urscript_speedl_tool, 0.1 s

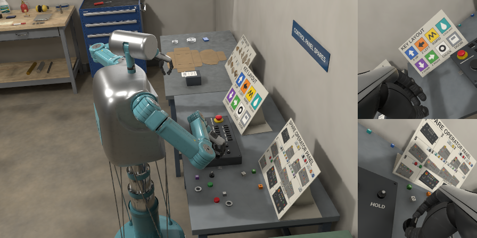R 127 1203 1585, 0 100 0, 90 -1 -44, 8, tips 15 31 124, 16 65 125, 7 44 66. L -133 985 2126, 0 100 1, -95 0 -32, 8, tips 15 -35 125, 24 -58 125, 6 -59 126. Base. Camera 1304, -3 53 85, 100 6 0

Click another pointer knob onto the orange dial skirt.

speedl(in_tool([0.177, -0.149, -0.056, -0.02, 0.01, -0.60]), a=5) # right
rq_move(255) # right
set_thumb([0.000, 0.000, 0.000]) # right
set_index([0.000, 0.000, 0.000]) # right
set_middle([0.000, 0.000, -0.014]) # right
speedl(in_tool([0.000, 0.000, 0.000, 0.00, 0.00, 0.00]), a=5) # left
rq_move(232) # left
set_thumb([0.000, 0.000, 0.000]) # left
set_index([0.000, 0.000, 0.000]) # left
set_middle([0.000, 0.000, 0.000]) # left
set_base([0.000, 0.000, 0.00])
